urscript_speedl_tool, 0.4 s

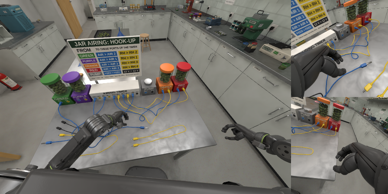R 415 510 175, -37 93 6, 16 0 99, 21, tips 12 22 104, 20 56 105, 5 56 105, -9 34 55, -18 32 50. L -117 528 256, 37 93 -1, -3 0 -100, 21, tips 12 -22 105, 20 -56 105, 6 -56 105, -8 -33 56, -18 -33 50. Base. Head 4 50. Camera 653, 0 77 64, 100 0 0

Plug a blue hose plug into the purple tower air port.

speedl(in_tool([-0.001, 0.000, -0.001, 0.00, 0.00, 0.00]), a=5) # right
rq_move(189) # right
set_thumb([0.000, 0.000, 0.000]) # right
set_index([0.000, 0.000, 0.000]) # right
set_middle([0.000, 0.000, 0.000]) # right
set_ring([0.000, 0.000, 0.000]) # right
set_little([0.000, 0.000, 0.000]) # right
speedl(in_tool([-0.001, 0.000, 0.000, 0.00, 0.00, 0.00]), a=5) # left
rq_move(188) # left
set_thumb([0.000, 0.000, 0.000]) # left
set_index([0.000, 0.000, 0.000]) # left
set_middle([0.000, 0.000, 0.000]) # left
set_ring([0.000, 0.000, 0.000]) # left
set_little([0.000, 0.000, 0.000]) # left
set_base([0.021, -0.089, -0.103])
set_head([0.00, 0.00])
